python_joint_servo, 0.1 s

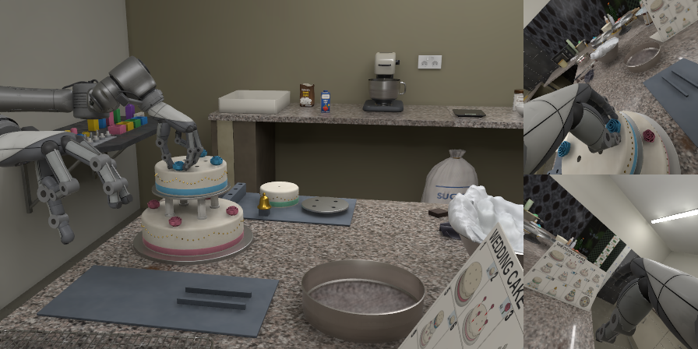R joints 77 97 -69 101 -142 55 -105, 686 -563 322, 49 -29 -82, 71 -41 57, 89, tips 10 -2 134, 26 103 135, 7 104 135, -11 44 71. L joints 73 43 -58 104 53 -84 64, 720 84 224, 0 -1 -100, -99 14 0, 23, tips 15 -30 134, 26 -68 136, 7 -69 135, -11 -46 60. Torso joints 730. Base. Camera 874 -1222 547, 3 96 -26, 100 -4 -1
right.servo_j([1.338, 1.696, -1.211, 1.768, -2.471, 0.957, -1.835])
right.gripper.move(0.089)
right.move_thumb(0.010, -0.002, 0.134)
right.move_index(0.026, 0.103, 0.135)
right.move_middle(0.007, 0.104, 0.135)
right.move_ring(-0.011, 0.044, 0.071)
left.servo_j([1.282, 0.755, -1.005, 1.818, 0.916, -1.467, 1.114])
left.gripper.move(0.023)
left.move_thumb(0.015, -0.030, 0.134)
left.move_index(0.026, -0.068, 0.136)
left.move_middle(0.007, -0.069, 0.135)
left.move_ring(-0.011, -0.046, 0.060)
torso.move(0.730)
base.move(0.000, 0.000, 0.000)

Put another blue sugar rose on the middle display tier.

right.servo_j([1.338, 1.695, -1.211, 1.767, -2.471, 0.957, -1.836])
right.move_thumb(0.010, -0.001, 0.134)
left.servo_j([1.281, 0.754, -1.007, 1.816, 0.916, -1.466, 1.113])
left.gripper.move(0.024)
left.move_thumb(0.015, -0.029, 0.134)
left.move_index(0.026, -0.069, 0.136)
left.move_middle(0.007, -0.070, 0.135)
left.move_ring(-0.011, -0.045, 0.061)
